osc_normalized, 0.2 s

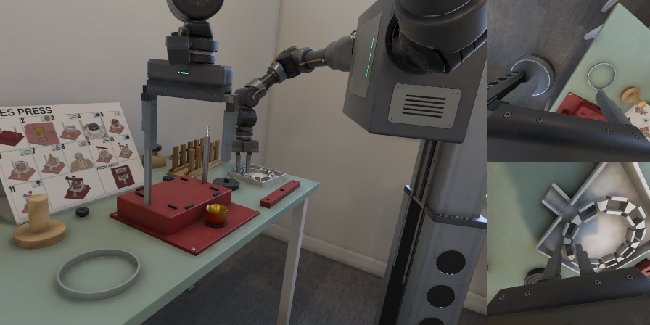R 438 -412 791, -7 16 -98, -91 -42 0, 28. L 430 371 1056, 0 0 -100, 99 -11 0, 110. Base. Camera 288 830 1174, 12 -96 -27, -99 -14 9

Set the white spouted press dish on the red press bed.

[-0.002, 0.000, -0.057, 0.001, 0.004, 0.001, 0.49, 0.000, 0.000, 0.000, 0.000, 0.000, 0.000, -1.00, 0.000, 0.000, 0.000]
